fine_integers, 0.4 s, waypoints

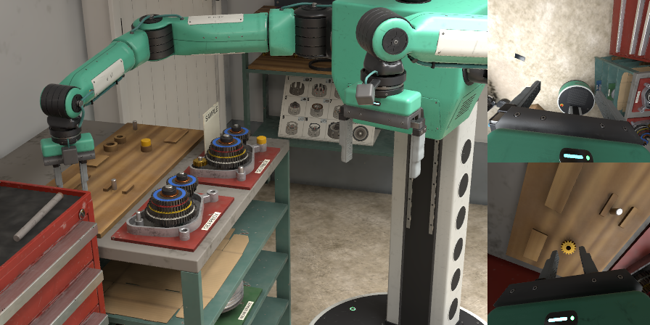R 662 -529 59, 0 -1 -100, -81 59 0, 42. L 675 236 307, 0 0 -100, 0 -100 0, 110. Base. Camera 1765 771 836, -74 -55 -40, -58 81 -3
66176,-52881,5919,14221,-27974,98,4165,67508,23600,30667,-31404,-16,36,11000,0,0,0

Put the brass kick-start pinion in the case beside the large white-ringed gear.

66192,-52781,2542,14218,-27962,114,4165,67517,23587,30661,-31413,-16,21,11000,-4,-12,4
